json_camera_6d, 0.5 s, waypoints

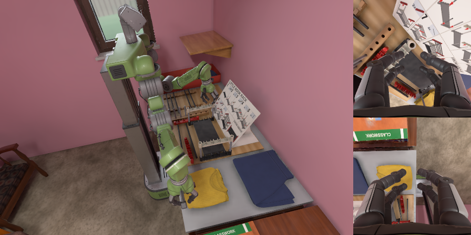R 27 318 671, 13 75 65, -98 21 -5, 23, tips 18 -20 147, 18 19 147, -18 19 147, -18 -20 146. L 240 -119 1196, 29 72 63, 80 18 -58, 33, tips 18 24 146, 18 -25 146, -18 -25 146, -18 25 146. Base. Camera 952, -13 -74 -66
{"right": {"position": [0.027, 0.318, 0.671], "rotation": [0.172, 0.633, -0.755, -0.977, 0.209, -0.047], "gripper": 0.023, "thumb": [0.018, -0.020, 0.147], "index": [0.018, 0.019, 0.147], "middle": [-0.018, 0.019, 0.147], "ring": [-0.018, -0.020, 0.146]}, "left": {"position": [0.240, -0.119, 1.196], "rotation": [0.529, -0.674, 0.516, 0.796, 0.183, -0.577], "gripper": 0.033, "thumb": [0.018, 0.024, 0.146], "index": [0.018, -0.025, 0.146], "middle": [-0.018, -0.025, 0.146], "ring": [-0.018, 0.025, 0.146]}, "base": [0.000, 0.000, 0.000]}

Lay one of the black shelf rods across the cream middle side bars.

{"right": {"position": [0.027, 0.317, 0.671], "rotation": [0.172, 0.632, -0.756, -0.977, 0.209, -0.047], "gripper": 0.023, "thumb": [0.018, -0.020, 0.147], "index": [0.018, 0.020, 0.147], "middle": [-0.018, 0.019, 0.147], "ring": [-0.018, -0.020, 0.146]}, "left": {"position": [0.294, -0.225, 1.363], "rotation": [0.126, -0.705, 0.698, 0.953, -0.110, -0.282], "gripper": 0.033, "thumb": [0.018, 0.024, 0.146], "index": [0.018, -0.025, 0.146], "middle": [-0.018, -0.025, 0.146], "ring": [-0.018, 0.025, 0.146]}, "base": [0.000, 0.000, 0.000]}
